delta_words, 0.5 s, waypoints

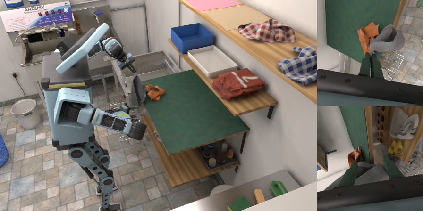R -226 1170 1361, 68 39 62, -30 92 -25, 61. L -221 956 1547, 46 88 14, -83 48 -30, 4. Base. Camera 2092, -3 64 77, 100 5 0

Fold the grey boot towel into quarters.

R right 6 down 5 away 17 tipaway 3 ccw 3 tipleft 19 close 6 L up 1 tipaway 0 close 4 B500500500
